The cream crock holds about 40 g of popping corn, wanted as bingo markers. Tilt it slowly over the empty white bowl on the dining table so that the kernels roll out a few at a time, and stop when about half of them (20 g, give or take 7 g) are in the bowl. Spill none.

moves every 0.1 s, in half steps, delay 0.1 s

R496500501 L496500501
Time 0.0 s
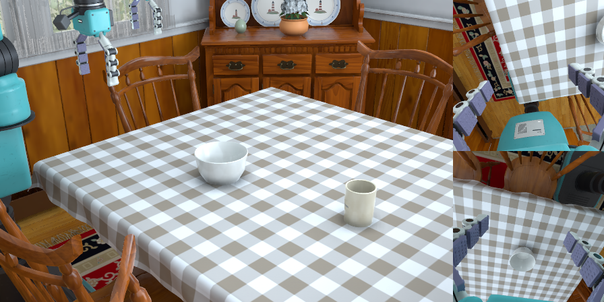C524 R424586554500600500434500575116e335498607 L433591705500600500566500425116e331511680

R497504501 L496504501
R497512501e501510498 L497512501e502512501
R498524499e500524500 L498524499e502524501
R496538499e500538500 L498538499e502540501
R496548499e500548500 L496548499e502548501
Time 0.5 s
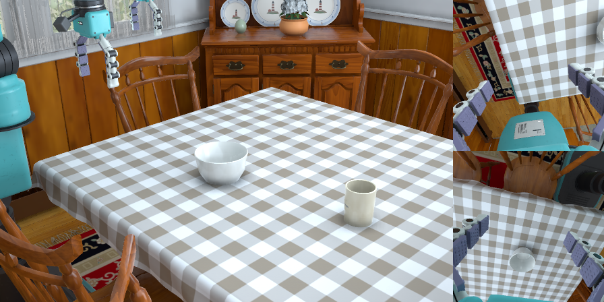C524 R424589555500600500434500575116e336501607 L433594705500600500566500425116e331514680

R496560501e501552498 L496560501e502554501
R497564501e503554499 L496564501e502556501
R497564501e503554499 L497564501e504556501
R498558499e503552499 L497558501e502554501
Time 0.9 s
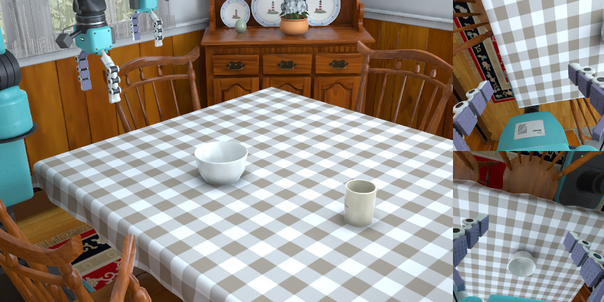C524 R424599555500600500434500575116e336510606 L433604705500600500566500425116e331523680

R496552499e500552500 L498552499e502552501
R496550501e500552500 L496550501e500552500
R496548501e497552501 L496550499e500552500
R497552501e500552500 L496552501e500552500
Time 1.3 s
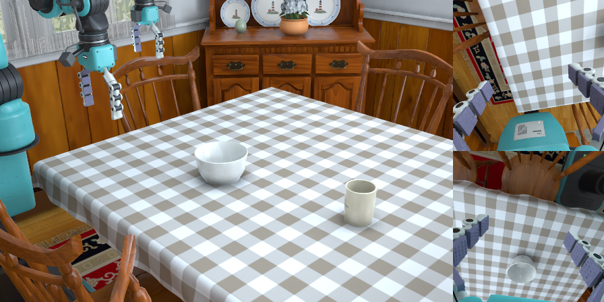C524 R424608554500600500434500575116e336519606 L433613705500600500566500425116e331532680

R498550499e500552500 L497550501e502552501
R498552499e500552500 L497552501e502552501
R498552499e500552500 L498552499e502552501
R496552501e500552500 L498552499e500552500
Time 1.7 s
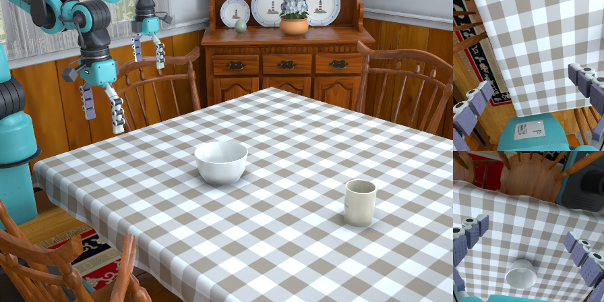C524 R424617554500600500434500575116e336528606 L433622706500600500566500425116e331541680

R496550501e497552501 L498550499e500552500
R496552501e500552500 L497552501e500552500
R497550501e500552500 L496550501e500552500
R498552499e500552500 L496552501e500552500
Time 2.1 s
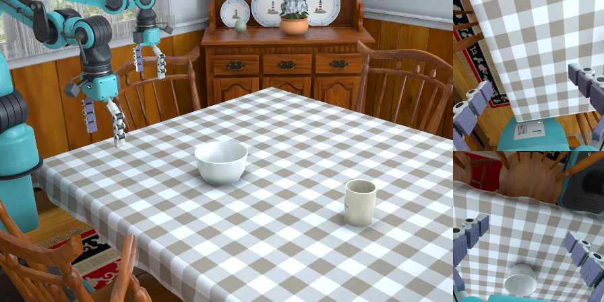C524 R424626554500600500434500575116e336537606 L433631705500600500566500425116e331550680

R498552499e500552500 L496552499e500552500
R498552499e500552500 L498552499e502552501
R497546501e497552501 L498546499e500552500
R497536501e495550502 L497536501e498548499
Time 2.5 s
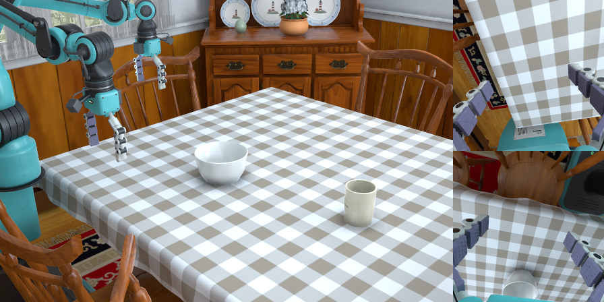C524 R424634554500600500434500575116e336545606 L433639705500600500566500425116e331559680

R496522501e495534502 L497522501e498532499
hold
hold
hold
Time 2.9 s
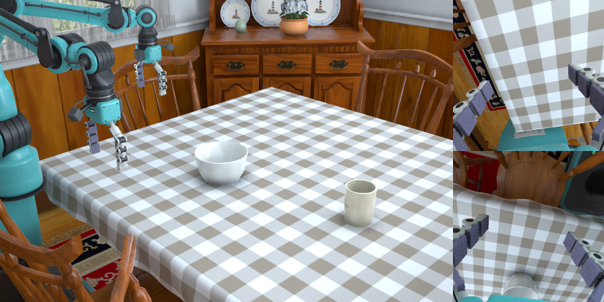C524 R424638554500600500434500575116e335550607 L433643705500600500566500425116e331562680

hold
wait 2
R516502501497492503500
R535502504494482506500
R561504506489472509500
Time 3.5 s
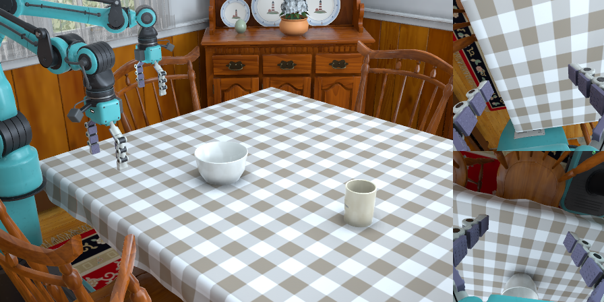C524 R426638555499600499432500574116e338549605 L433643706500600500566500425116e331562680

R577506510485464512500 L498502499
R589508512483460513500
R597508512483458513500
R602510512482460511500
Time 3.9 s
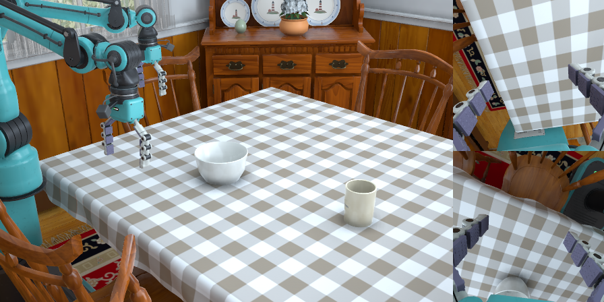C524 R439639556492599490419500558116e350549599 L433643705500600500566500425116e331562680

R604512512482460509500
R605514513480460508500
R609514514481458506500
R611516515479458505500
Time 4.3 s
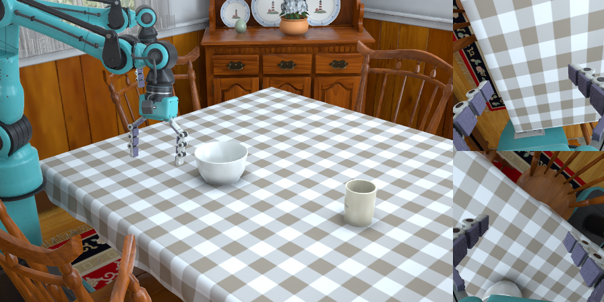C524 R457641558490597477407499537116e366552597 L433643705500600500566500425116e330562680

R614516514478458503500
R614518514478458503500
R616520514478458501500
R616520514479458499500
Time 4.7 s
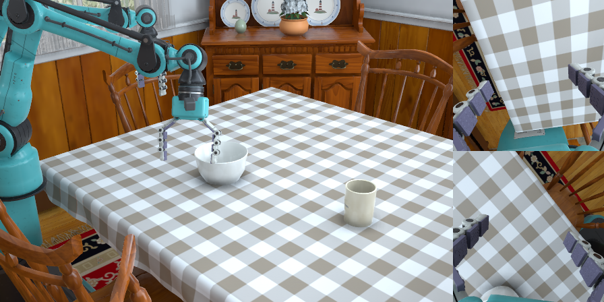C524 R477643560495593463401499513116e381557597 L433643705500600500566500425116e330562680

R616520514477458499500
R614520514478458497500
R614522514479458495500
R612522513479458493500
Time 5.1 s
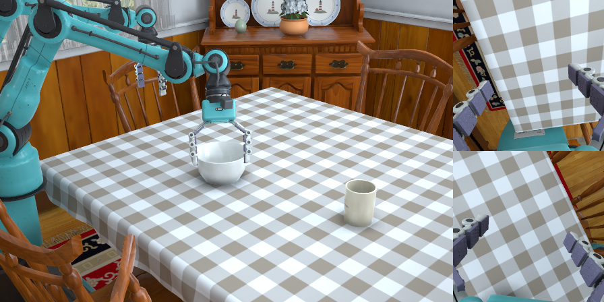C524 R498647563505587451401499488116e393564599 L433643705500600500566500425116e330562680

R612522513477458492500
R609522514478458490500
R607522514478458490500
R604522512481458489500
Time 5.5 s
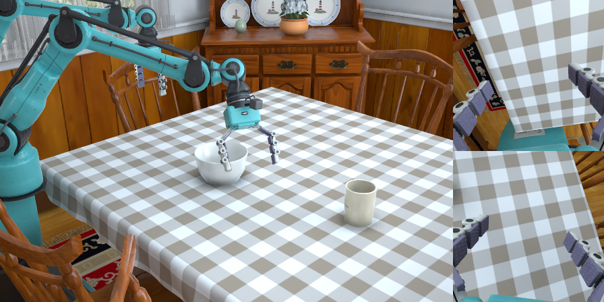C524 R517651565521580444407499464116e403572602 L433643705500600500566500425116e330562680

R600522511481458487500
R597520508482458485500
R592520509482458485500
R588520507482458483500
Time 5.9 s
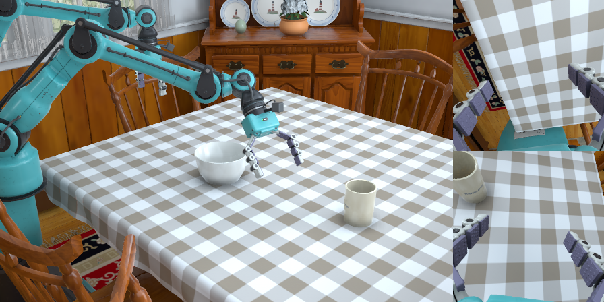C524 R535655567540571442418499442116e409578602 L433643705500600500566500425116e330562680

R583520505484458484500
R577518503485458482500
R571516501488456481500
R563516501488456479500
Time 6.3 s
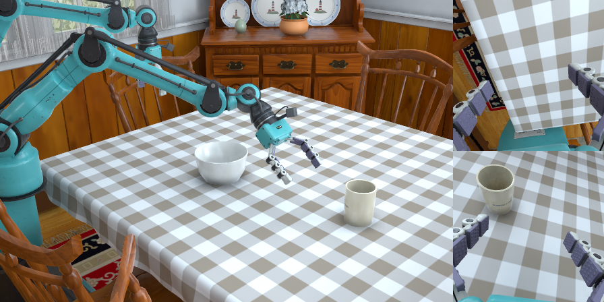C524 R550658569559562448435499424116e414583601 L433643705500600500566500425116e330562680

R558516499490458480500
R547514497490460480500
R539512497492462480500
R527508495493468483500
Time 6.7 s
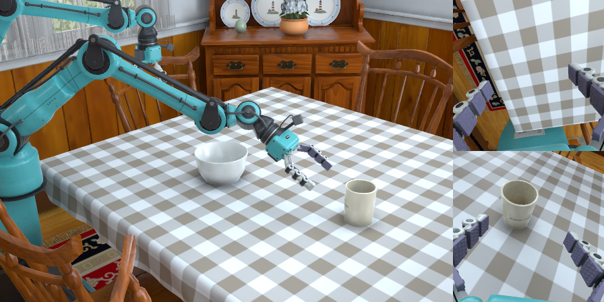C524 R560662569577551461455500411116e416587598 L433643705500600500566500425116e330562680

R519504494496476486500
R508502494499484491500
R503500499499492496500
hold
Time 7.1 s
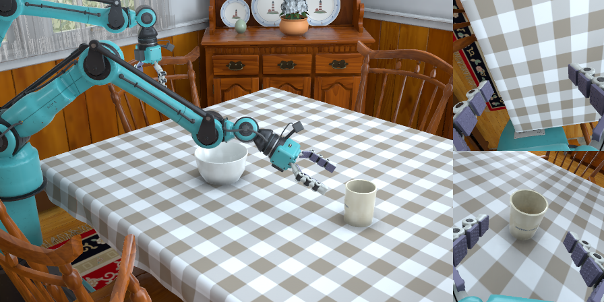C524 R564663569585544471468500405116e417588595 L433643705500600500566500425116e330562680

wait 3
R496498501
hold
hold
R496500501
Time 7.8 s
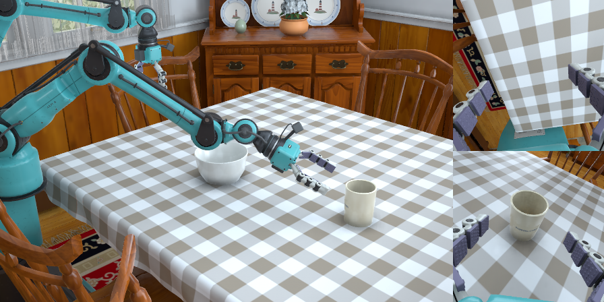C524 R563663569585544472468500405116e417588595 L433643705500600500566500425116e330562680

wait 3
R510512497
R523526493
R543542487
R555550483
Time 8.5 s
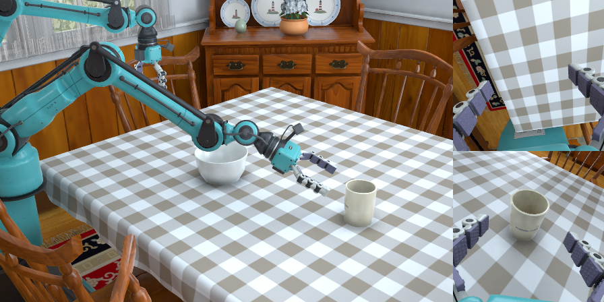C524 R566665568585544472468500405116e420592594 L433643705500600500566500425116e330562680

R562550479
R564544480
R559536482
R549528485
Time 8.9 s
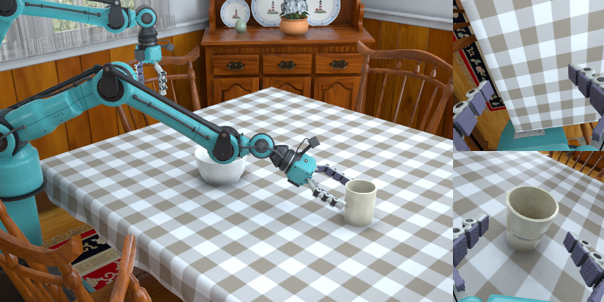C524 R577674564585544472468500405116e427608593 L433643705500600500566500425116e330562680

R536520487
R524514491
hold
R503502497
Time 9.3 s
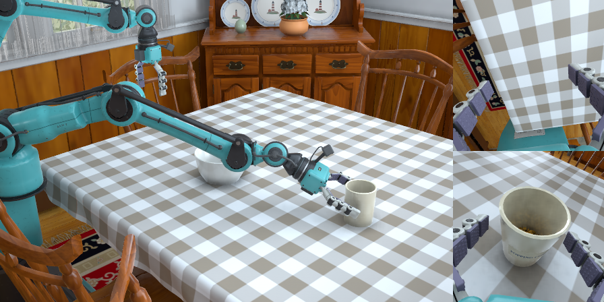C524 R584677562585544472468500405116e429617592 L433643705500600500566500425116e330562680

hold
R498498499500500500460
R497498501500500500460
R497500501500500500460
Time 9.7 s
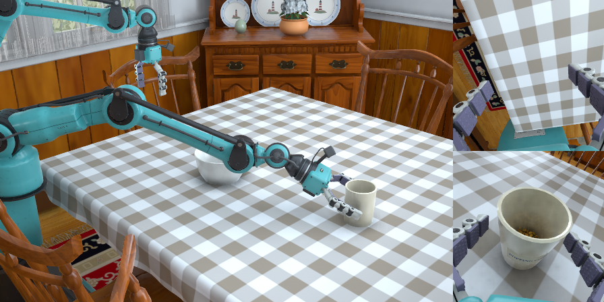C524 R584677562585544472468500405111e429617592 L433643705500600500566500425116e330562680

R497500501500500500460
R498500499500500500460
R498498499500500500460
R498498499501500498490
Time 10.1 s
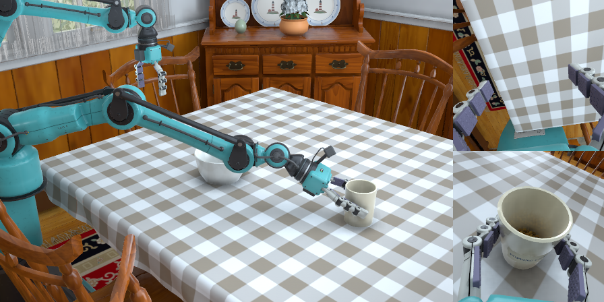C524 R584677562585544472468500405075e429617592 L433643705500600500566500425116e330562680

R498498499501500498490
R498498499500500500490
hold
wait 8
R494478504
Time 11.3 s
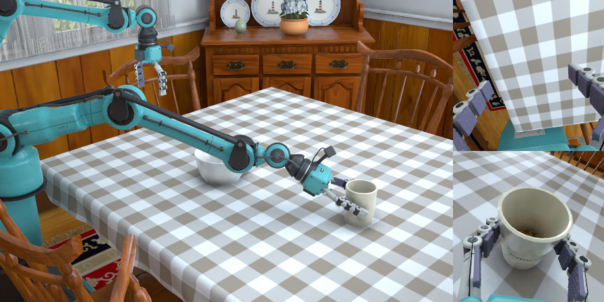C524 R584677562585544472468500405074e429617592 L433643705500600500566500425116e330562680

R488460511
R470438526502506505500
R452428541507514511500
R438430557513522517500
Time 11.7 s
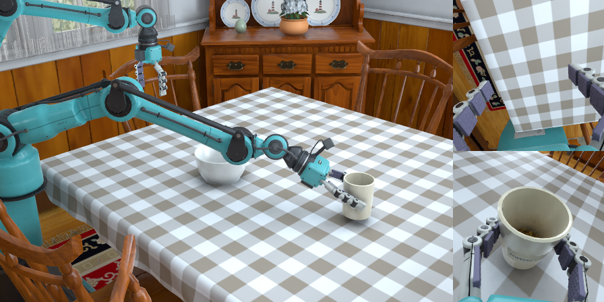C524 R580670565583547470466501406074e427607594 L433643705500600500566500425116e330562680

R428436568516528522500
R419446576517532525500
R411452581519532524500
R407456586519532524500
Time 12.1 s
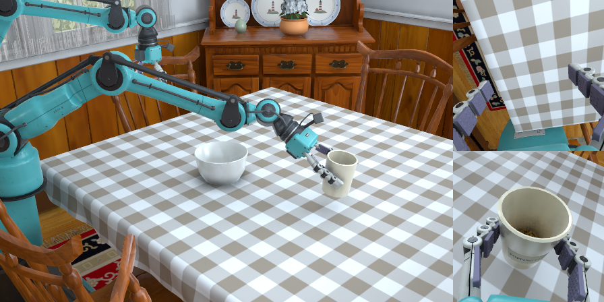C524 R568660578570561462450504413074e420593601 L433643705500600500566500425116e330562680

R404460588522532522500
R404466589522530522500
R404470589521530520500
R403474591521530518500
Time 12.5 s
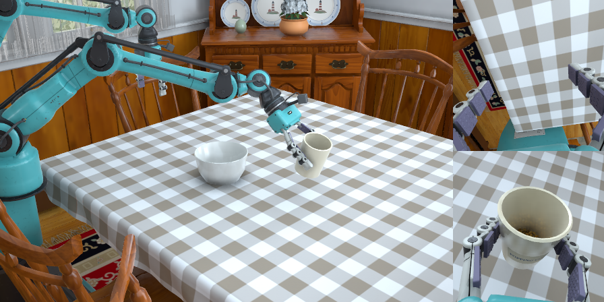C524 R552654592554574460435507424074e413583608 L433643705500600500566500425116e330562680

R403476591522528516500
R401478591524528517500
R401480591525528515500
R402482593525528515500
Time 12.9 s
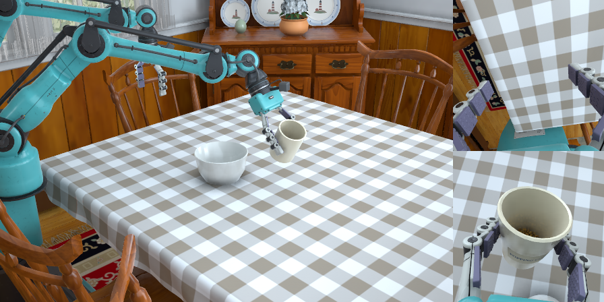C524 R536650608541583462423509437074e407576613 L433643705500600500566500425116e330562680

R402484595525528513500
R402486595525528513500
R402488595526528511500
R402490593528530512500
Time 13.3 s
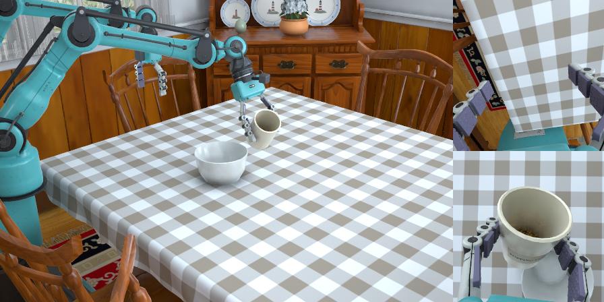C524 R520648623529590469413512452074e399570616 L433643705500600500566500425116e330562680

R402492593528530510500
R402496593531530509500
R402498593532530507500
R411500586532530507500
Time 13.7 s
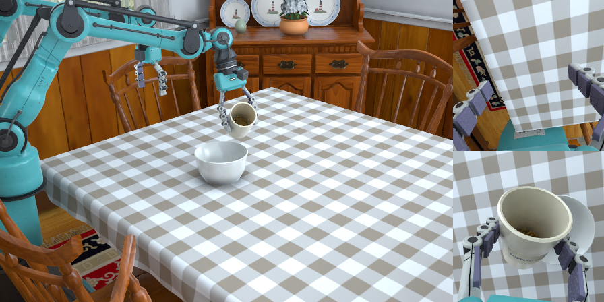C524 R504648639521596481406514471074e391565618 L433643705500600500566500425116e330562680

R421500576528528505500
R437502561524524504500
R452502547518518502500
R469502528512512502500
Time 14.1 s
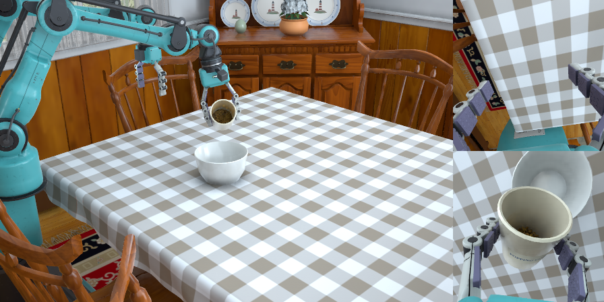C524 R492648651516598493402516488074e385561618 L433643705500600500566500425116e330562680

R485500514
hold
hold
hold
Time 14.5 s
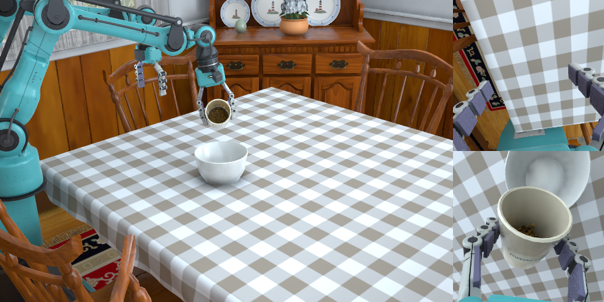C524 R491648652516599494402515490074e384561618 L433643705500600500566500425116e330562680

hold
hold
hold
R496500501
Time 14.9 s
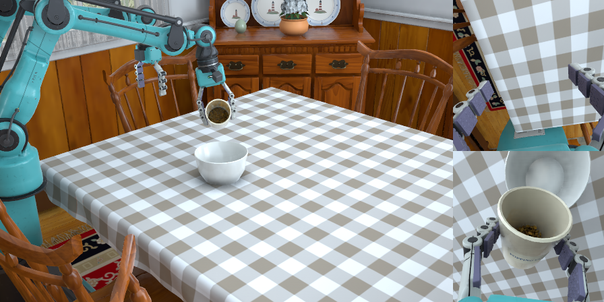C524 R491648652516599494402515490074e384561618 L433643705500600500566500425116e330562680

hold
hold
hold
hold
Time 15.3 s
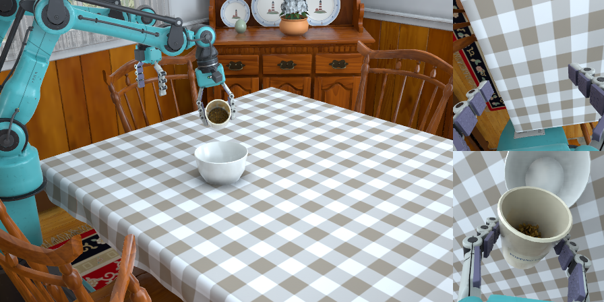C524 R491649652516599494402515490074e384560618 L433643705500600500566500425116e330562680

hold
hold
hold
R498500499508500501500
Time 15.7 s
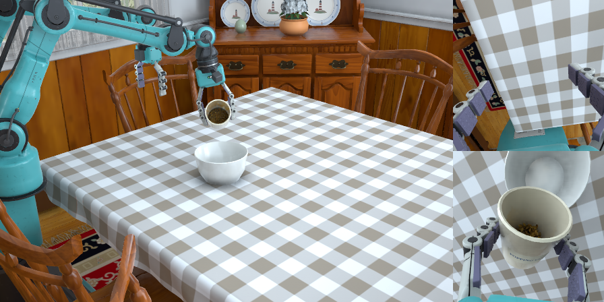C524 R491649652516599494402515490074e384561618 L433643705500600500566500425116e330562680

R498504499515500499500
R499508497525500500500
R499512497532500500500
R501512496538500500500
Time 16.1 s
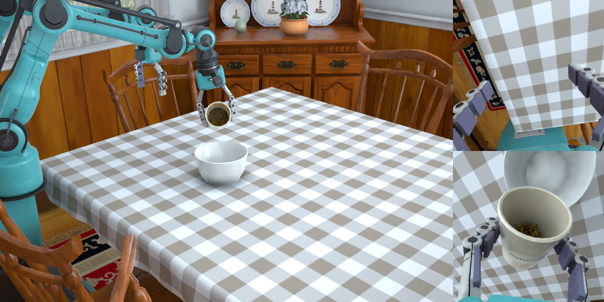C524 R491650652515599506402516492074e384560615 L433643705500600500566500425116e330562680

R501512496542500500500
R501510496542500500500
R500508494542500500500
R501506492538500500500
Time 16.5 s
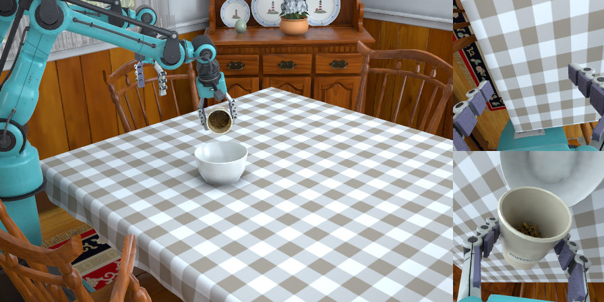C524 R491652651515594530402517496074e384559610 L433643705500600500566500425116e330562680

R501504492534500499500
R499502491530500500500
R498500493528500499500
R496498492525500500500
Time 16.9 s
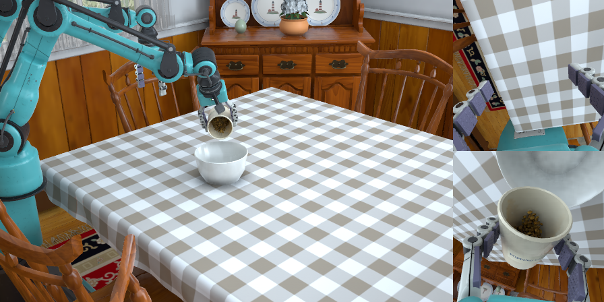C524 R492653650515587547402518499074e385559607 L433643705500600500566500425116e330562680

R498496493523500501500
R498496493519500500500
R498496493517500500500
R496494494515500499500
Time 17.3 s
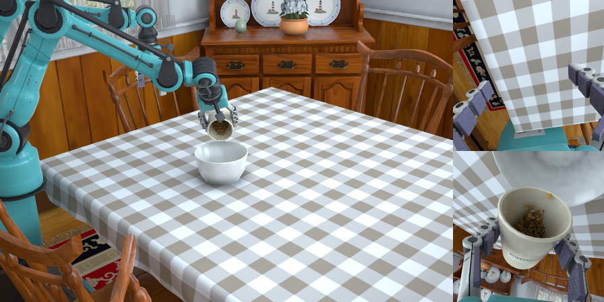C524 R492653649515580559402517501074e387560605 L433643705500600500566500425116e330562680

R496494494513500500500
R498494495513500500500
R497494497510500501500
R497496497510500501500
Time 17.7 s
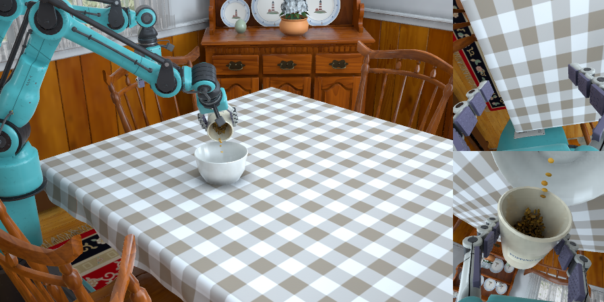C524 R492652648515576563401517503074e388561603 L433643705500600500566500425116e330562680

R497496497508500501500
R498496495509500499500
hold
R497496497506500500500
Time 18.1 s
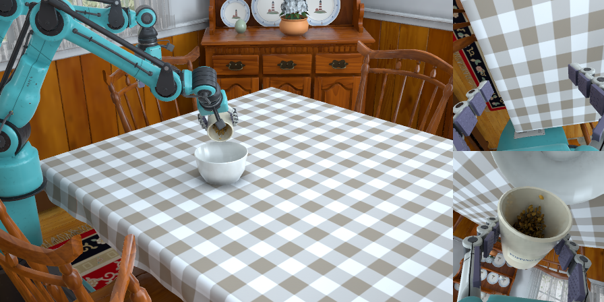C524 R492652647515573567401517503074e388561602 L433643705500600500566500425116e330562680

R496496499506500500500
R496496499506500500500
R497496497506500500500
hold
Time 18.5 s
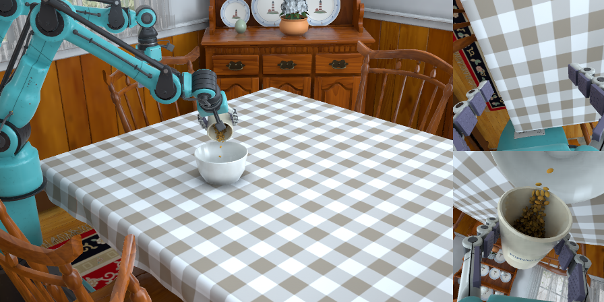C524 R492652647515570569401516504074e389561602 L433643705500600500566500425116e330562680

R499496497504500499500
R498496499504500499500
R496496499506500500500
R497498497
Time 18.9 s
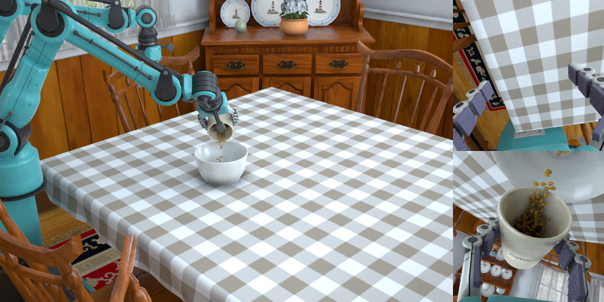C524 R492651647514569571401516504074e389562601 L433643705500600500566500425116e330562680

R497498497504500499500
R499498497504500499500
R498498499
R496502505490500499500
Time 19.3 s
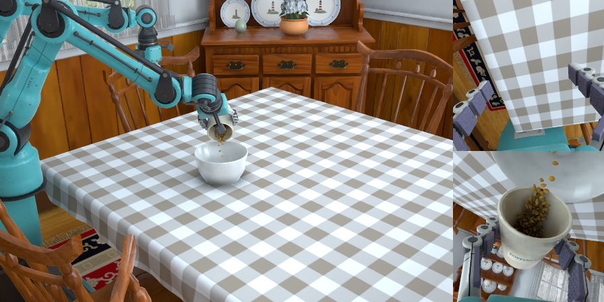C524 R492651646515567573401516505074e390562601 L433643705500600500566500425116e330562680

R497506509475500500500
R495510515464500500500
R497508514462500500500
R497506509473500499500
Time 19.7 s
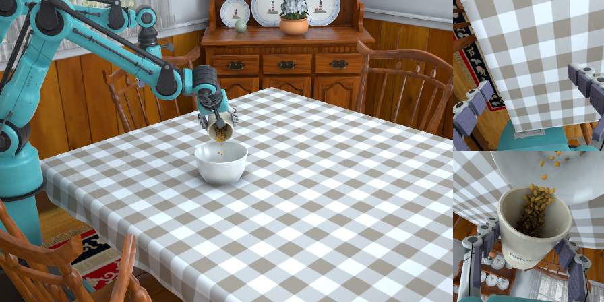C524 R492653649514580558401517501074e387561604 L433643706500600500566500425116e330562680

hold
hold
hold
hold
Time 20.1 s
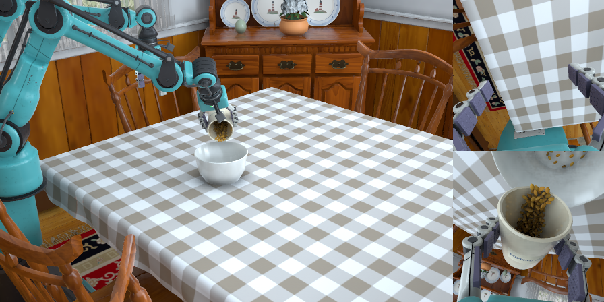C524 R492653649515582556401517501074e387560605 L433643705500600500566500425116e330562680

hold
hold
R496496499504500499500
R497494497511500499500
